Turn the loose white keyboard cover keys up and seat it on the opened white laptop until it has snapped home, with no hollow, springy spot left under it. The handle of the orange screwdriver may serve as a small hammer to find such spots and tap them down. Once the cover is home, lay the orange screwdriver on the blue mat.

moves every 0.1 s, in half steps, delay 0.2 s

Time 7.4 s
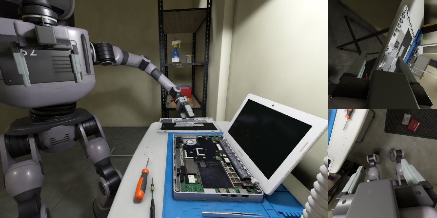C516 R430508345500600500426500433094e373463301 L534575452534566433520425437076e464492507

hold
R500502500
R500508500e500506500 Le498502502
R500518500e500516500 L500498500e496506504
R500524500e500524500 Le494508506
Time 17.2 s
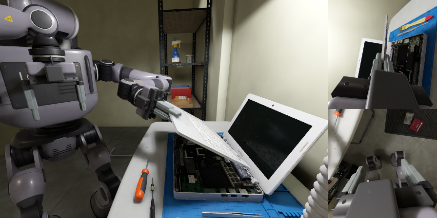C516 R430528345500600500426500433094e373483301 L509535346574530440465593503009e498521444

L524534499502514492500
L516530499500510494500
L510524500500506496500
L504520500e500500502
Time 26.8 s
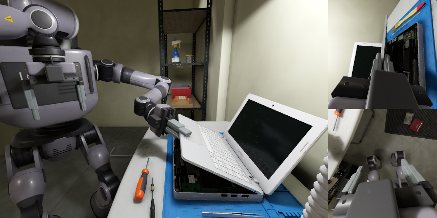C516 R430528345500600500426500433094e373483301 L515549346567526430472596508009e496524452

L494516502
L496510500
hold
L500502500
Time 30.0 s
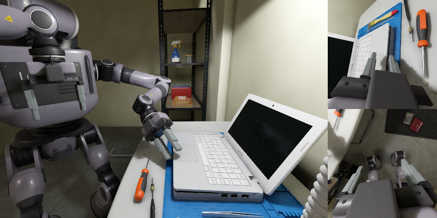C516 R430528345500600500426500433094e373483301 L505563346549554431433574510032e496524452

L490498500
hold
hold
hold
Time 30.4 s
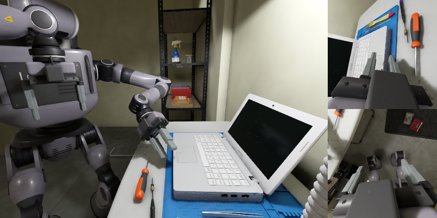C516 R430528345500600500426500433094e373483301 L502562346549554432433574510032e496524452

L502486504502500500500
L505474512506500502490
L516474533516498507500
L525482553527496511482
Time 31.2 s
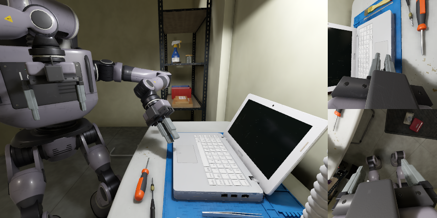C516 R430528345500600500426500433094e373483301 L506557359545571446426564522006e497516457

L527510569535494514500
L527514569535496514500
L525524565533496514500
L521534559529494513500
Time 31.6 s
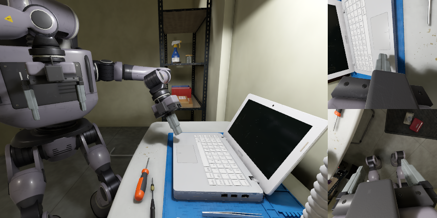C516 R430528345500600500426500433094e373483301 L511558372539585465420550532000e497511462

L514538539520496509500
L507534518508498502500e500498502
L502524506504500500500
hold
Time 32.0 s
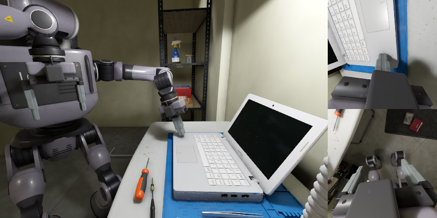C516 R430528345500600500426500433094e373483301 L515565384531594484415535538000e497511464

L502496500
L508480500500500500500
L532464500498500496500
L558462499496500494500
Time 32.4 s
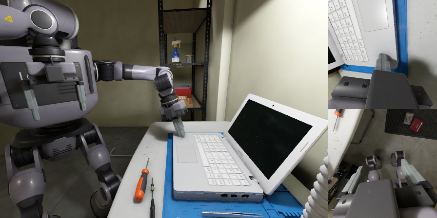C516 R430528345500600500426500433094e373483301 L516566385531594486414534539000e497510464

L582474498494500492500
L598486499495500488500
L606496497495500486500
L604504497495500488500
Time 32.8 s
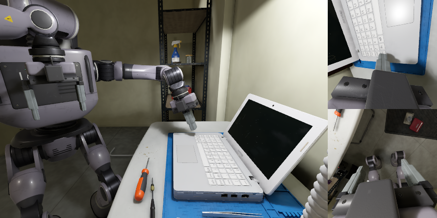C516 R430528345500600500426500433094e373483301 L530559385536592483416539538000e497508464

L592518498494500490500
L574530500494500490500
L546536498
L520534499
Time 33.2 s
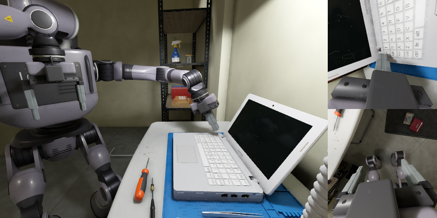C516 R430528345500600500426500433094e373483301 L549561385542588480419547536000e498509461

L504522498500500498500
L500510500
L500498498
L500482494500500500500
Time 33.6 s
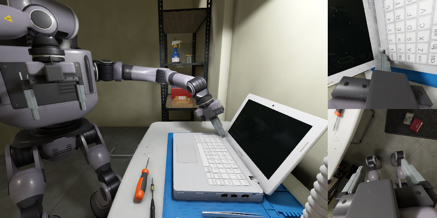C516 R430528345500600500426500433094e373483301 L555566385545587479421550536000e498512459

L498468468496504496500
L493464440494510492500
L492476412493514488500e506496450
L491488397491516486500
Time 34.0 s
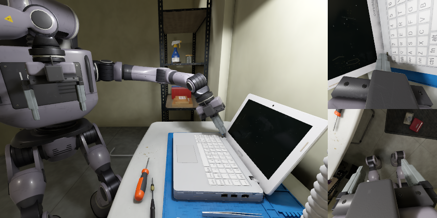C516 R430528345500600500426500433094e373483301 L555562380546585477423552537000e498511458

L489494391489516485500
L487498389489516485500
L487498387489518485500
L487496387489518485500
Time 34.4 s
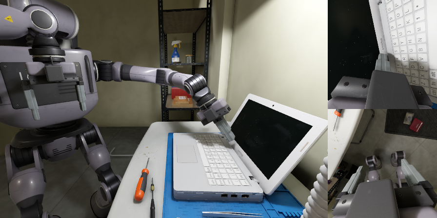C516 R430528345500600500426500433094e373483301 L554559361551579467432561541000e499512446

L487496389489518483500
L487500389489518483500
L489512397489516485500
L490524413491512488500
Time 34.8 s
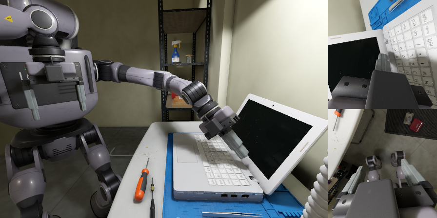C516 R430528345500600500426500433094e373483301 L551559333554569453447572544000e497515429

L493532442494508492500
L495534470496506496500
L500528490
L500518498
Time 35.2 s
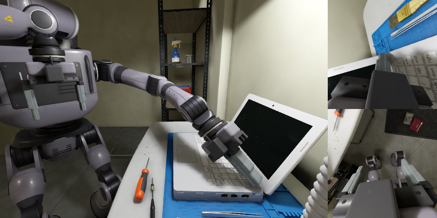C516 R430528345500600500426500433094e373483301 L550563318555563445455578544000e491519413

L500504500
L498492500
L482472503504500502500e511480515
L462456508506500506500e519472521
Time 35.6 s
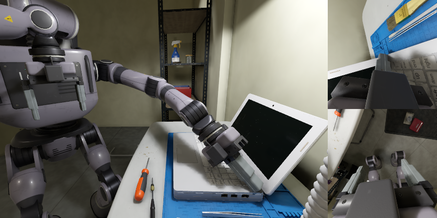C516 R430528345500600500426500433094e373483301 L550565316555561444457579544000e490520412

L435464511510500510500e517474523
L413480514513500513500
L397492515515498515500
L395504517517498515500
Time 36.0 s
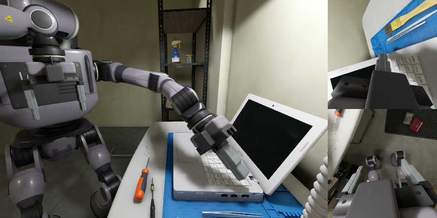C516 R430528345500600500426500433094e373483301 L539558318551567447453574548000e493516416

L401518515515500515500
L413532514513500515500
L441538509510500510500
L466538504506500506500
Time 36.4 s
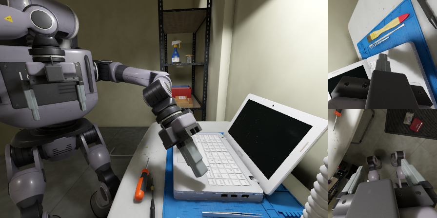C516 R430528345500600500426500433094e373483301 L517560321544578455445563555000e494515417

L486528501
L496520500
L500514500
hold
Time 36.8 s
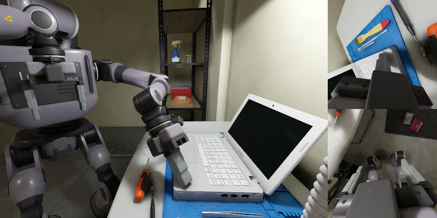C516 R430528345500600500426500433094e373483301 L511566322541581458443559557000e493518416

hold
L500500500
L498488502504500502510
L490474506504494506509
L480466509504484510518
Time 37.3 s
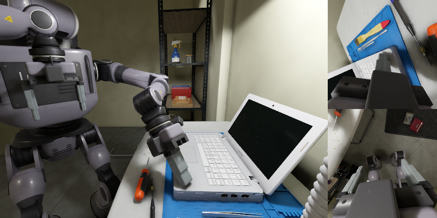C516 R430528345500600500426500433094e373483301 L511566322541581458443559557000e493518416

R500500500 L471472513507476514500e497476484
L465480516509472518522
L465488516509470520500
L463492516509470520516
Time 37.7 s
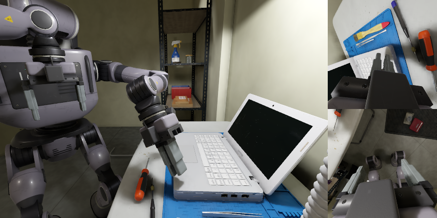C516 R430528345500600500426500433094e373483301 L506560324539586467431551551010e492514414

L463498514511470521500
L467502514511470521503
L465504514509470518500
L465504516509470518503
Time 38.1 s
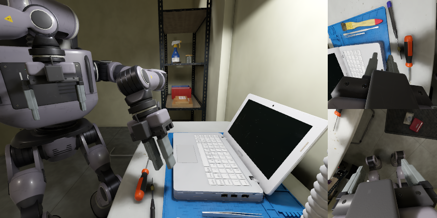C516 R430528345500600500426500433094e373483301 L499558327532592479416538539026e490513409

L465504514509470520500
L465506514509470520500
L465506514509474516500
L469504513507480512500
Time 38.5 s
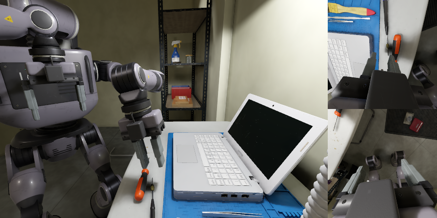C516 R430528345500600500426500433094e373483301 L491559330521597492405522520032e488513405

L476504507504490508500
L484504505500498502503
L492502504500500500500
hold
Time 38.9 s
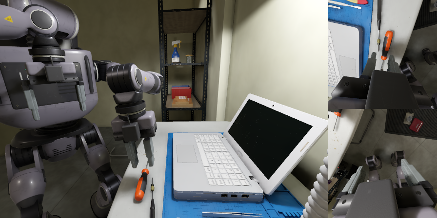C516 R430528345500600500426500433094e373483301 L484560332512599499401512506032e486515403

hold
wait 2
L500512500
L500524500
L502538500
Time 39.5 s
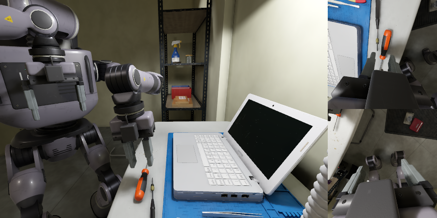C516 R430528345500600500426500433094e373483301 L484560333512599499401512506035e486515404

L502544498
L500540498
L500532500
L502520500
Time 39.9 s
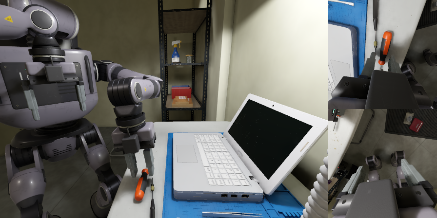C516 R430528345500600500426500433094e373483301 L484568333512599499401512506035e486519404

L500514500
hold
L500502500
L500500500500500500465
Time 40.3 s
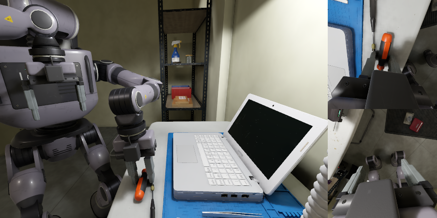C516 R430528345500600500426500433094e373483301 L484573332512599499401512506035e485521404

hold
hold
hold
hold
hold
